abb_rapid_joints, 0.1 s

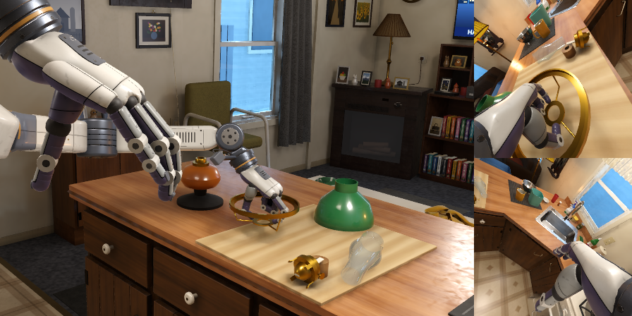R joints 2 124 27 110 112 -69 34, 459 -335 1293, 0 0 -100, 100 0 0, 96, tips 15 -12 123, 21 106 124, 4 106 125, -13 107 122, -28 104 102. L joints 67 54 -60 58 91 -60 -32, 676 448 956, 0 1 -100, -89 46 1, 29, tips 16 -18 108, 16 -79 108, 7 -45 63, -10 -42 57, -22 -42 52. Torso joints 721. Base. Camera 566 -842 1449, 3 97 -25, 100 -2 3
T_ROB_R: MoveAbsJ [1.6,123.6,26.8,110.3,112.0,-69.2,34.0], vmax, fine, tool0;
T_ROB_R: g_MoveTo 96.0;
T_ROB_R: Set_thumb [14.9,-12.0,123.1];
T_ROB_R: Set_index [21.1,105.6,124.2];
T_ROB_R: Set_middle [3.9,106.3,125.3];
T_ROB_R: Set_ring [-12.5,106.7,121.6];
T_ROB_R: Set_little [-28.1,104.4,102.2];
T_ROB_L: MoveAbsJ [66.7,54.0,-59.7,58.0,90.9,-59.8,-31.8], vmax, fine, tool0;
T_ROB_L: g_MoveTo 29.1;
T_ROB_L: Set_thumb [15.7,-17.8,107.7];
T_ROB_L: Set_index [16.1,-78.7,108.1];
T_ROB_L: Set_middle [6.9,-45.1,63.5];
T_ROB_L: Set_ring [-9.8,-42.4,57.0];
T_ROB_L: Set_little [-22.1,-41.9,51.9];
Set_torso [720.7];
Set_base [0.0,0.0,0.0];

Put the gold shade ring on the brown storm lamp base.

T_ROB_R: MoveAbsJ [1.8,123.5,26.8,110.5,112.0,-69.3,34.1], vmax, fine, tool0;
T_ROB_L: MoveAbsJ [66.9,57.6,-58.8,60.6,91.1,-61.0,-30.2], vmax, fine, tool0;
T_ROB_L: g_MoveTo 13.7;
T_ROB_L: Set_thumb [17.7,-33.8,102.7];
T_ROB_L: Set_index [19.1,-60.7,102.0];
T_ROB_L: Set_middle [6.4,-45.0,64.0];
T_ROB_L: Set_ring [-9.8,-43.3,56.0];
T_ROB_L: Set_little [-21.1,-41.9,50.9];
